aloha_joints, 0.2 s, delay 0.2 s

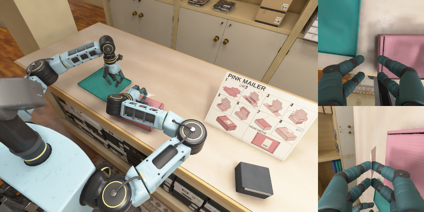R joints 96 30 -91 125 -144 92 93, 520 -42 1094, 86 1 -50, -50 -1 -86, 0, tips 19 -6 130, 19 6 130, -19 5 130, -19 -6 130. L joints 96 28 -80 72 -89 104 -45, 556 151 1066, 0 0 -100, 0 -100 0, 23, tips 18 20 131, 19 -20 131, -19 -20 131, -19 21 131. Torso joints 692. Base. Camera 9 -379 1701, 60 28 -75, 45 -89 2
[1.676, 0.484, -1.401, 1.258, -1.551, 1.810, -0.789, 0.21, 0.018, 0.020, 0.131, 0.019, -0.020, 0.131, -0.019, -0.020, 0.131, -0.019, 0.021, 0.131, 1.682, 0.528, -1.596, 2.176, -2.520, 1.612, 1.628, 0.00, 0.019, -0.006, 0.130, 0.019, 0.006, 0.130, -0.019, 0.005, 0.130, -0.019, -0.006, 0.130, 0.692, 0.000, 0.000, 0.000]

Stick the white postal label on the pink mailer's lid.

[1.675, 0.485, -1.401, 1.258, -1.551, 1.809, -0.790, 0.21, 0.018, 0.020, 0.131, 0.019, -0.020, 0.131, -0.019, -0.020, 0.131, -0.019, 0.020, 0.131, 1.674, 0.426, -1.593, 2.148, -2.522, 1.675, 1.671, 0.00, 0.019, 0.005, 0.125, 0.019, -0.009, 0.123, -0.019, -0.009, 0.122, -0.019, 0.012, 0.120, 0.692, 0.000, 0.000, 0.000]
